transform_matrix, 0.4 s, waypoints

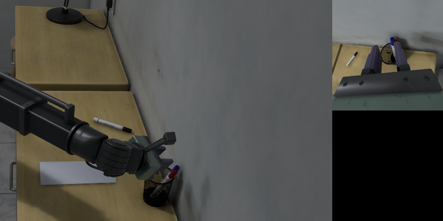R 626 -356 940, 78 47 -42, 33 -87 -35, 29. Camera 272 -1347 1725, 28 81 -52, 96 -24 15
matrix: 0.530 0.335 0.779 0.626 -0.133 -0.875 0.466 -0.356 0.837 -0.351 -0.419 0.940; gripper: 0.029

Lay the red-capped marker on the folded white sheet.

matrix: 0.518 0.340 0.785 0.631 -0.140 -0.871 0.470 -0.354 0.844 -0.354 -0.403 0.869
